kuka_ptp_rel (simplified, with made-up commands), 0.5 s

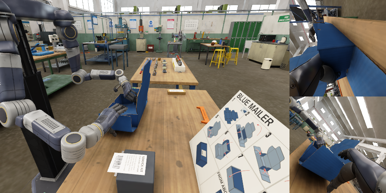R joints 49 28 -33 55 101 -93 -109, 499 -200 899, 33 69 -65, 10 66 75, 96, tips 15 -13 123, 21 106 124, 4 106 126, -13 107 122, -28 103 103. L joints 52 8 -49 84 62 -57 -137, 531 128 839, 80 -8 -60, 10 99 0, 0, tips 11 -41 123, 17 -54 125, 2 -52 126, -13 -53 120, -29 -52 109. Torso joints 639. Base. Camera 681 -725 1262, -11 91 -41, 99 11 0

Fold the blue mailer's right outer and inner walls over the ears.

R: PTP_REL {A1 -3.57, A2 -0.10, A3 0.33, A4 -7.08, A5 3.55, A6 -0.03, A7 -6.41}
L: PTP_REL {A1 0.04, A2 -0.06, A3 0.01, A4 0.05, A5 -0.03, A6 -0.04, A7 -0.04}
